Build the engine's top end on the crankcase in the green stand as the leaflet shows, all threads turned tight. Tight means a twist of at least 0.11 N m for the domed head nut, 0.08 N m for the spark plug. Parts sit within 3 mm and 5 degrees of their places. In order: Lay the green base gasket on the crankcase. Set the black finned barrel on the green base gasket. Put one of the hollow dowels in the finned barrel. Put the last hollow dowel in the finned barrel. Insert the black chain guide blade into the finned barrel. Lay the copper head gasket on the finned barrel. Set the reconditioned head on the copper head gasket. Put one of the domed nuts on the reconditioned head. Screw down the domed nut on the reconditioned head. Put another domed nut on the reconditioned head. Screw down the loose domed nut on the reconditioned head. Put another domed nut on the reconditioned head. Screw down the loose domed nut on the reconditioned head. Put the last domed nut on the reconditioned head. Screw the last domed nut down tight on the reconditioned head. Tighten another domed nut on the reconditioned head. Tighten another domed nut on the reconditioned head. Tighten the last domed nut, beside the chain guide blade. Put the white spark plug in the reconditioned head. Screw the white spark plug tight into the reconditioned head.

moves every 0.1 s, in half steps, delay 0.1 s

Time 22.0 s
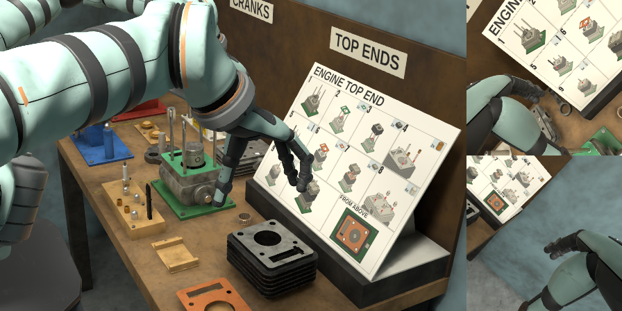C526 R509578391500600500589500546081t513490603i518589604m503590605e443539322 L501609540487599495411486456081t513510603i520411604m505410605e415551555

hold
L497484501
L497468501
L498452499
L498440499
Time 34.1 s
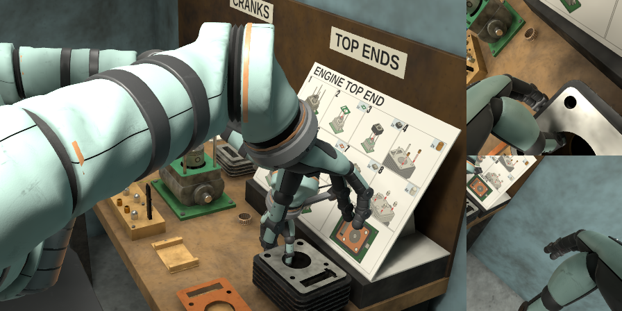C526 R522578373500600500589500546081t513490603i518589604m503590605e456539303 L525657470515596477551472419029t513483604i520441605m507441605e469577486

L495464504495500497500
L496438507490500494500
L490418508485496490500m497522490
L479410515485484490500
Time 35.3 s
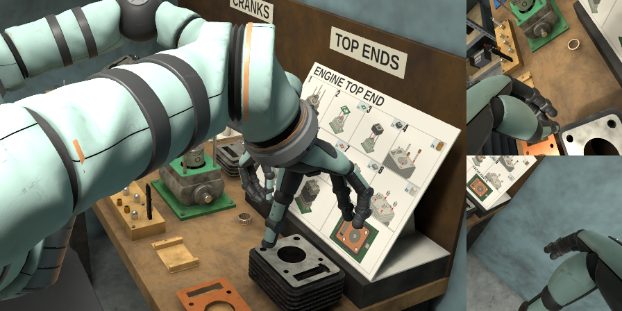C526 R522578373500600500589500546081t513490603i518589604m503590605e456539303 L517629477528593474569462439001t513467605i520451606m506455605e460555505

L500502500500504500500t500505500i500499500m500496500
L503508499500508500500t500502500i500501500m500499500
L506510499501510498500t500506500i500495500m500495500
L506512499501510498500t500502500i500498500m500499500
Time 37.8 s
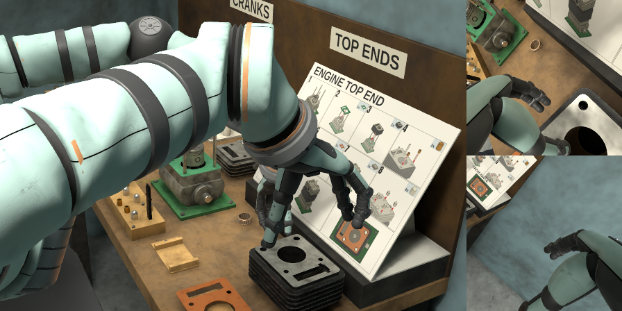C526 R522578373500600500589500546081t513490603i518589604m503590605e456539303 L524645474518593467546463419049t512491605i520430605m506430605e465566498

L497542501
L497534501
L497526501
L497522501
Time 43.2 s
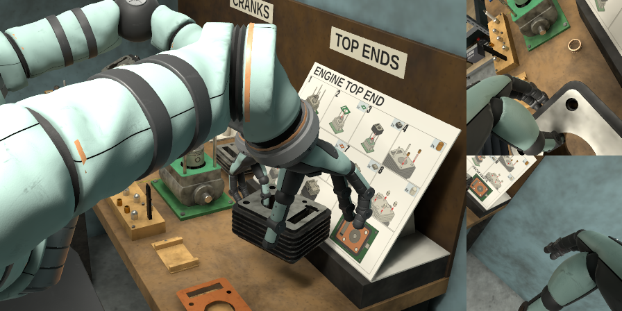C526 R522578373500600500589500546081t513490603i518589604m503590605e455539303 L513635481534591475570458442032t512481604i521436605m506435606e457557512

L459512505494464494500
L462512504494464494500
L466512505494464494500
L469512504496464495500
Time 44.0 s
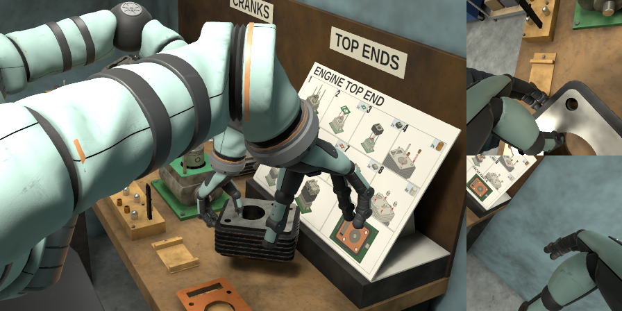C526 R522578373500600500589500546081t513490603i518589604m503590605e455539303 L501646484543590495589457488033t512481604i521436605m506435606e452565521

L482508505497462493500
L486506500499462494500
L489502495499464494500
L493498493499464494500
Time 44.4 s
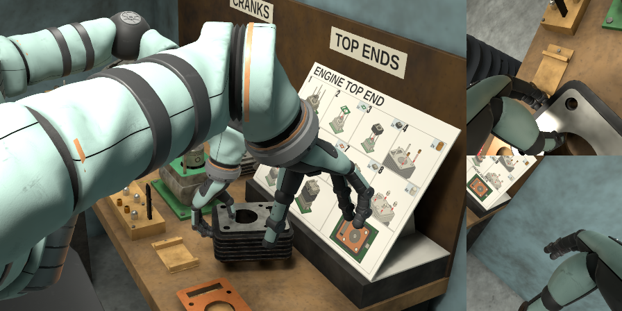C526 R522578373500600500589500546081t513490603i518589604m503590605e455539303 L498651485541591507590458514033t513481604i521436605m506435606e450570523

L496496491499464494500
L499494487500464496500
L501490484502464494500
L503486483503464492500
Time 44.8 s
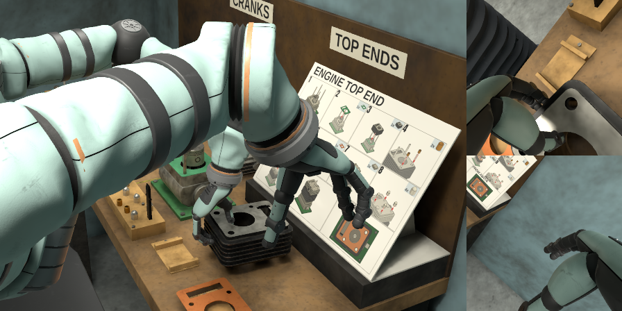C526 R522578373500600500589500546081t513490603i518589604m503590605e455539303 L498653484537592517583460539033t513481604i521436605m506435606e450574524

L506486483502464494500
L506486483502464494500
L508486484503464495500
L511486483503464495500
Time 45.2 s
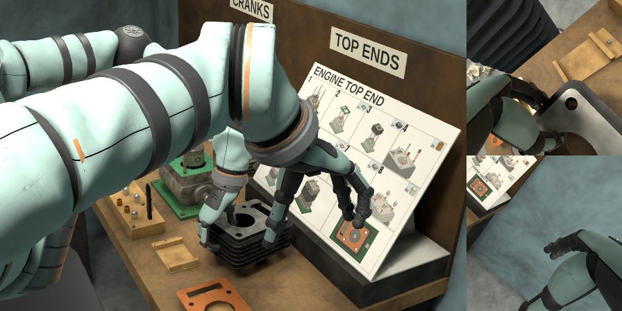C526 R522578373500600500589500546081t513490603i518589604m503590605e455539303 L499653480531592526568460561033t513481604i521436605m506435606e451576523

L511486486503464495500
L513486487503464495500
L513486487502466497500
L512486489504466498500
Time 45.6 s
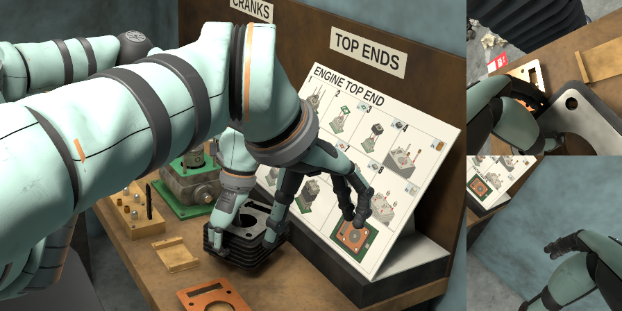C526 R522578373500600500589500546081t513490603i518589604m503590605e455539303 L503653478522592533548461578033t513481604i521436605m506435606e452579521

L514486490505464496500
L515488491505462496500
L514486492504464498500
L516486493504464498500
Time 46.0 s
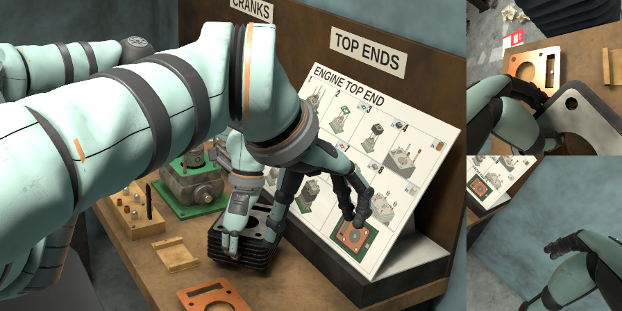C526 R522578373500600500589500546081t513490603i518589604m503590605e455539303 L506653476511592537525462589033t513481604i521436605m506435606e453581520

L515486495506464499500
L517486496506464499500
L517486496506464499500
L515486498506464499500
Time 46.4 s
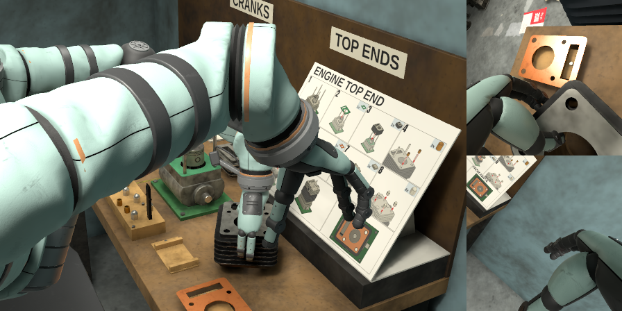C526 R522578373500600500589500546081t513490603i518589604m503590605e455539303 L510653475500593537500463593033t513481604i521436605m506435606e454582518

L516488501504464500500
L517488503504464500500
L514490504504464500500
L514490504504466500500
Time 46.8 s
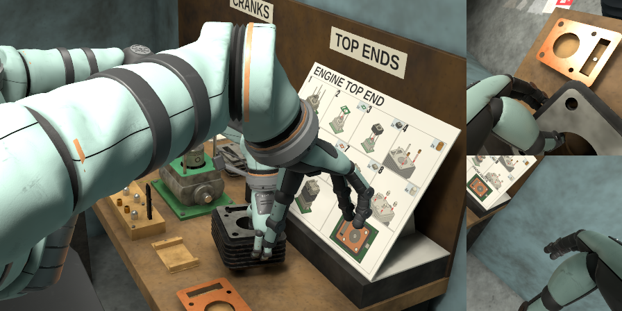C526 R522578373500600500589500546081t513490603i518589604m503590605e455539303 L514653475489593535474464589033t513481604i521436605m506435606e455584517

L511492502506474502500
L508494503506480502500
L503500499
L498502499
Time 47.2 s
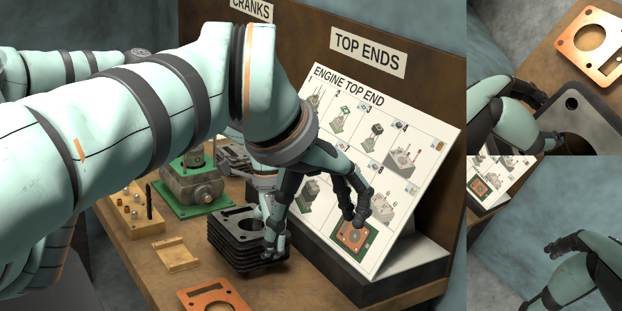C526 R522578373500600500589500546081t513490603i518589604m503590605e455539303 L518654476482593531455464582033t513481604i521436605m506435606e455586517

L496498500
L496492500
hold
hold
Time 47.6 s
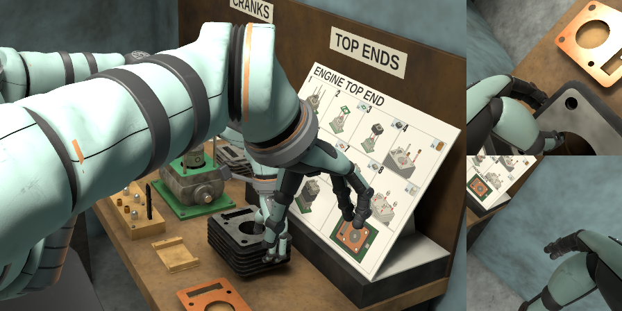C526 R522578373500600500589500546081t513490603i518589604m503590605e455539303 L518656476481593531455463581032t513480604i521436605m506435606e455587516

L498488499498500496500
hold
L496488500
hold
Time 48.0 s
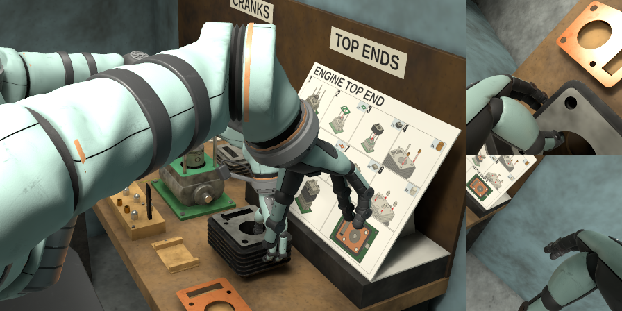C526 R522578373500600500589500546081t513490603i518589604m503590605e455539303 L518656476483594529454466582031t513480604i521436605m506436605e454587517

hold
hold
L496498500504500505500t501482495i498511498m499511497
Lt500501500i500501500m500501500
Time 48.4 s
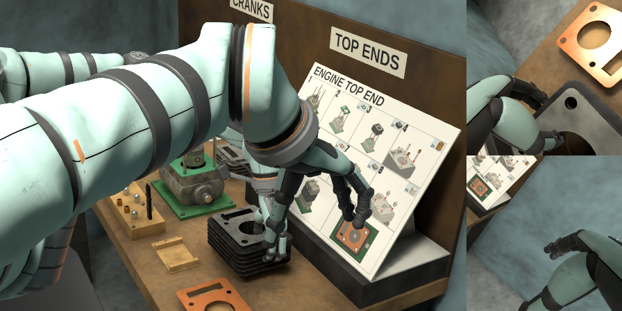C526 R522578373500600500589500546081t513490603i518589604m503590605e455539303 L518656476484594529454466582031t513480604i521437605m506436605e454587517

L496496502i500499500m500499500
Lt500501500i500499500m500498500
Lt500501500i500499500m500499500
Lt500503500i500499500m500499500
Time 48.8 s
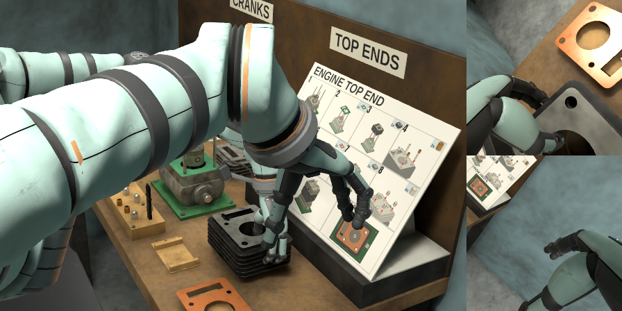C526 R522578373500600500589500546081t513490603i518589604m503590605e455539303 L518656476482593531454464582036t512482604i521433606m506433606e455587516

Lt500507500i500496499m500496499
Li499496499
Li499497500
Li499501500m499501500
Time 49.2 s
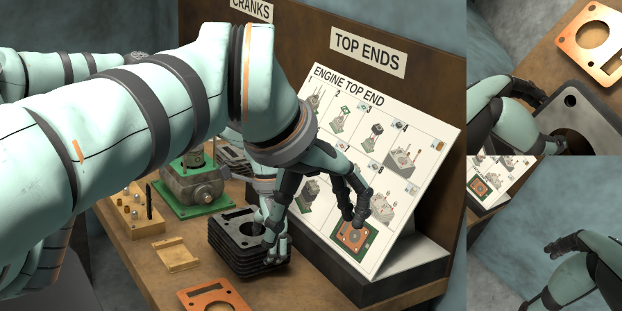C526 R522578373500600500589500546081t513490603i518589604m503590605e456539303 L518656476481593531455464581045t512487604i521430605m506429605e455587516

L498500499503500502500i500503500m499504500
L497506498510502506500i500503500
L497510498512504507500
L498508499511504505500
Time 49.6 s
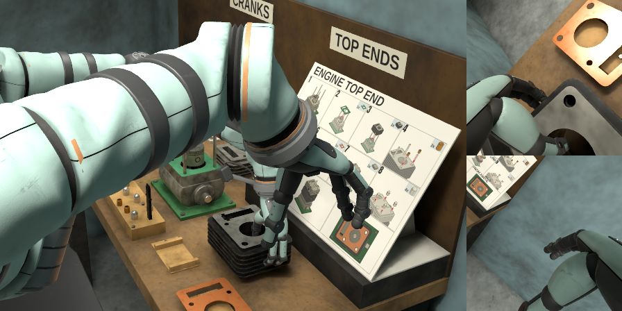C526 R522578373500600500589500546081t513490603i518589604m503590605e455539303 L518657476479592534456460580045t512489604i520431605m505431605e457587514

L498506499i500502500m500502500
L497500501503502499500
hold
Li500502501
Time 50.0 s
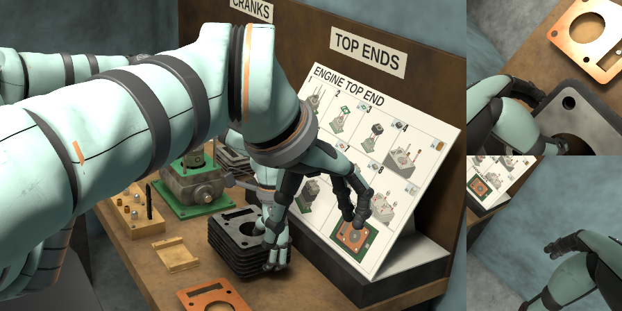C526 R522578373500600500589500546081t513490603i518589604m503590605e456539303 L518659476478589540459455579044t512489604i520432605m505432605e459586511

hold
L497498501498500499500
L498498499495500497500
L498498499t500495500i500500499m501500500
L497498501498502496500m500499500
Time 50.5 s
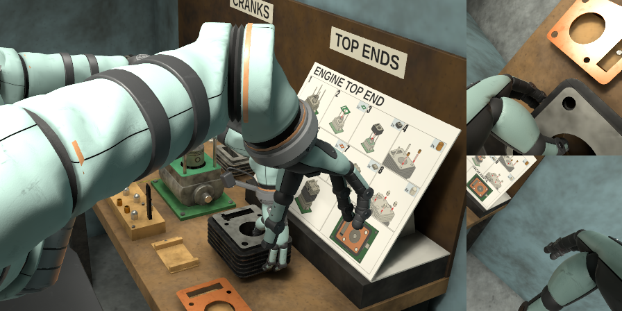C526 R522578373500600500589500546081t513490603i518589604m503590605e456539303 L518659475479590538458456580044t512489604i520433606m505432605e458587511

hold
L497496501500500500500t501494500i499505500m500504500
Lt502479496i499513499m500512498
Lt503466488i498519496m499518494
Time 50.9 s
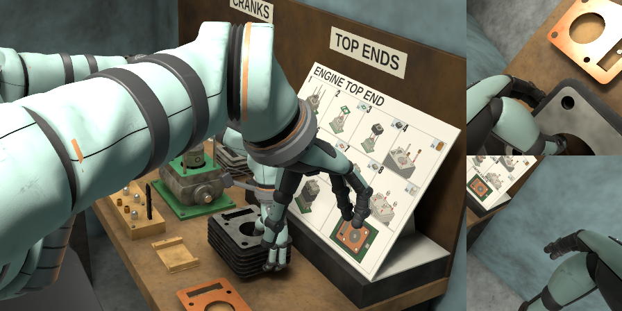C526 R521578373500600500589500546081t513490603i518589604m503590605e455539303 L518659476481591538458458581040t512485604i520433605m505433605e458587512

Lt504464486i498520495m499518494
L498498499t504465486i498522494m499520493
Lt504467487
hold
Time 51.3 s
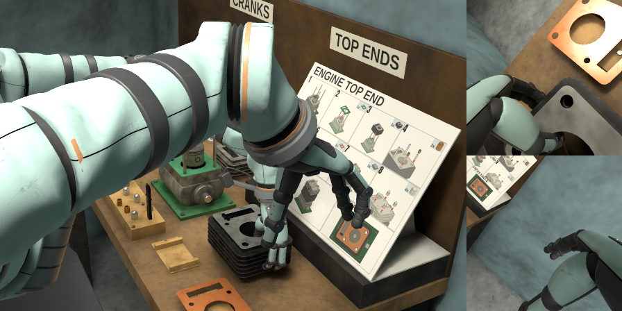C526 R521578373500600500589500546081t513490603i518589604m503590605e455539303 L518659475481591536458459581032t513480603i520435605m505435605e457587512

Lt503468487
L497492501
L497480501
L498470499
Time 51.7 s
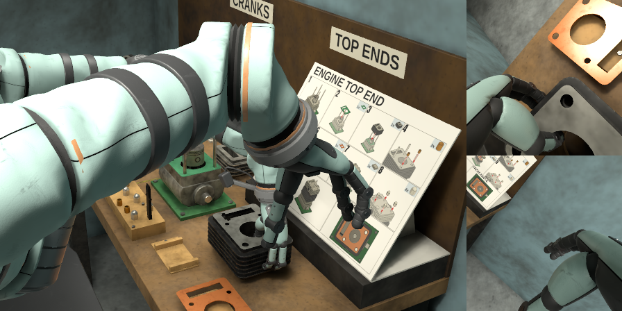C526 R522578373500600500589500546081t513490603i518589604m503590605e455539303 L518659476481591536458459581032t513480603i520435605m505434605e457587513

L498460496
L495458497
L498448496t504466486
L498456496
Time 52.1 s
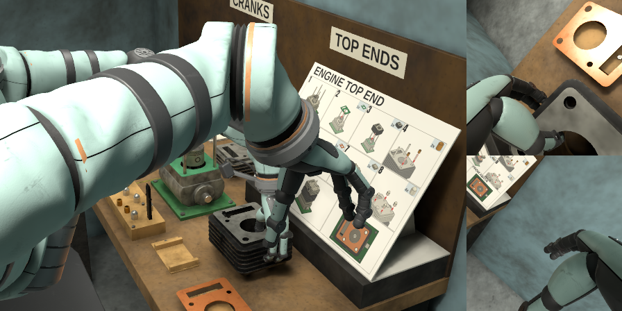C526 R522578373500600500589500546081t513490603i518589604m503590605e455539303 L518653476481592536458460581033t513480604i520434605m505433605e457584514

L498474496
hold
hold
hold
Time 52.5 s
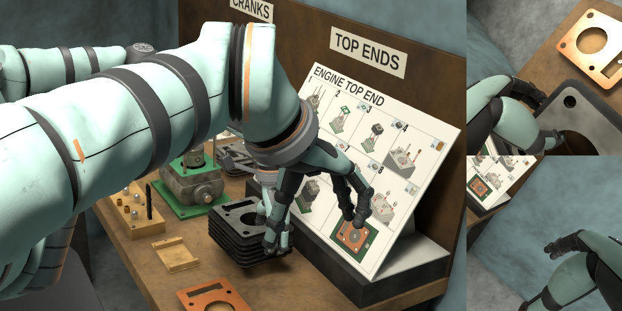C526 R522578373500600500589500546081t513490603i518589604m503590605e455539303 L518650475481592535458460581033t514479604i520434605m505433605e457582515

L493464503
L490442508507500504500
L487430513
L488426516507500504500
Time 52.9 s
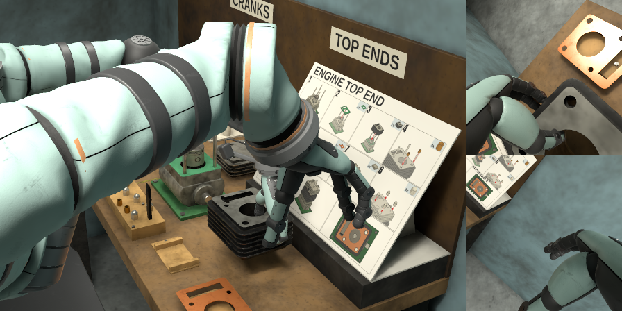C526 R522578373500600500589500546081t513490603i518589604m503590605e455539303 L517644477481591536458459581033t514479604i520434605m505433605e456579516

L488424519507502504500
L485422519
L484422521507500504500
L482426524
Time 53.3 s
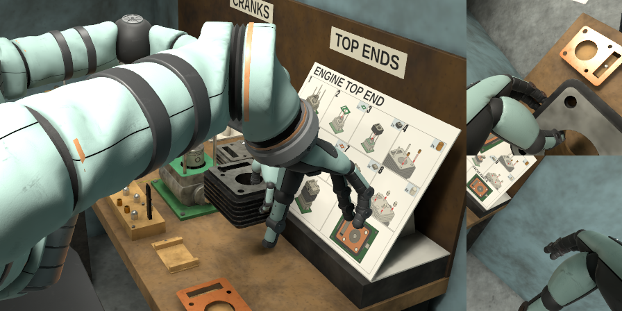C526 R522578373500600500589500546081t513490603i518589604m503590605e455539303 L515630481481591537459459581033t514479604i520434605m505433605e453570520

L481428526507500504500
L481428530
L480430532
L479434534
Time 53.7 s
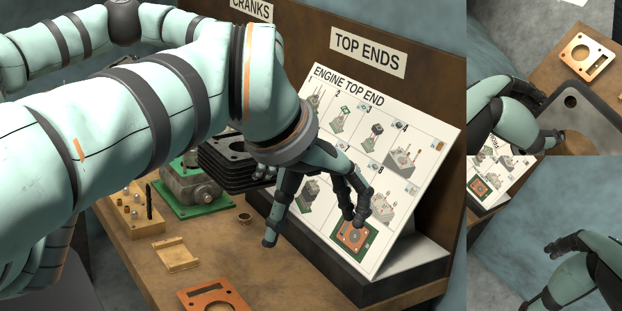C526 R522578373500600500589500546081t513490603i518589604m503590605e455539303 L512616488480591537460458581033t514479604i520434605m505433605e449562524

L478434536
L477436537
L474440541
L472446544
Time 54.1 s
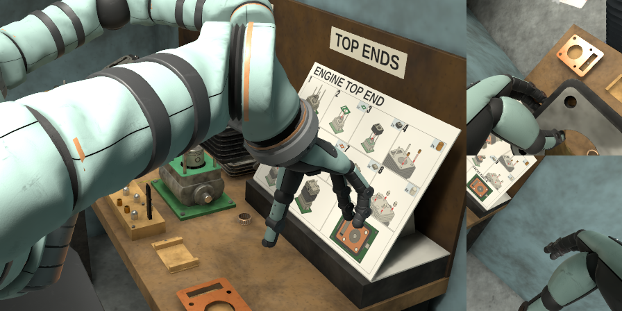C526 R522578373500600500589500546081t513490603i518589604m503590605e455539303 L507605497480591537460458581033t514479604i520434605m505433605e442555528

L469454549
L469464553
L468472555
L466478557
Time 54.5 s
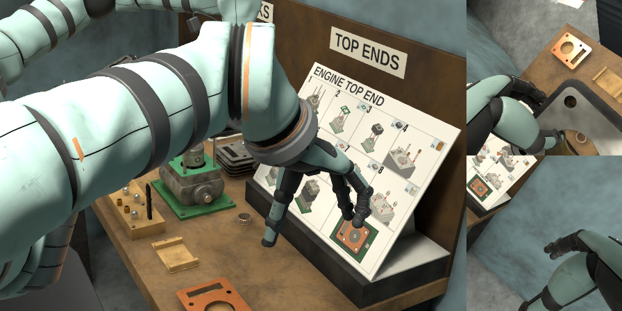C526 R522578373500600500589500546081t513490603i518589604m503590605e455539303 L501598509480591537459458581033t514479604i520434605m505433605e434551533

L466484557
L466486557
L466486557
L468484555
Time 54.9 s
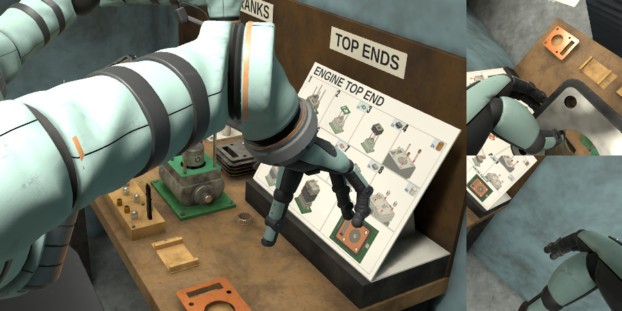C526 R522578373500600500589500546081t513490603i518589604m503590605e455539303 L494597523480591537459458581033t514479604i520434605m505433605e425551537

L468484555
L467484552
L474486541
L483486527
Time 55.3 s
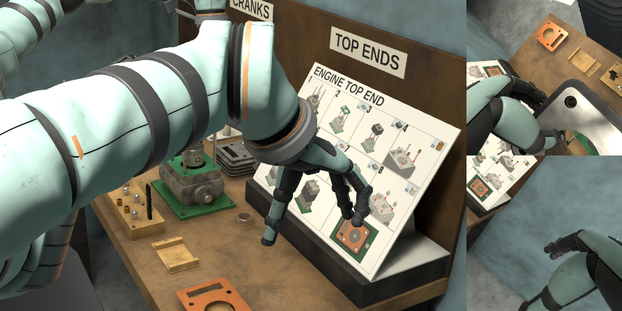C526 R522578374500600500589500546081t513490603i518589604m503590605e455539303 L487596536480591537459458581033t514479604i520434605m505433605e417551541

L491486511
hold
hold
L498486492510500504500
